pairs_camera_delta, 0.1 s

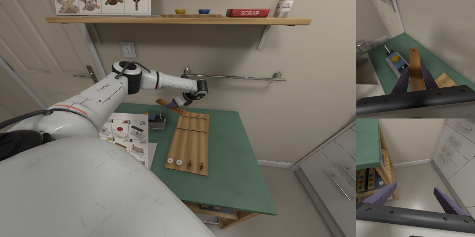R 483 491 333, 38 13 92, 85 35 -40, 128. L -47 -85 733, -57 19 80, 63 -52 58, 39. Base. Head 42 42. Camera 1377, 0 -74 -67

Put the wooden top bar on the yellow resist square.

R: position x=+0 y=+0 z=+0 | L: position x=-34 y=+0 z=-8 rotation rx=+0.0 ry=-6.8 rz=-5.8 grip=-9 | base forward=+0 left=+0 turn_left=+0.0 | head pan=-0.1 tilt=+0.0
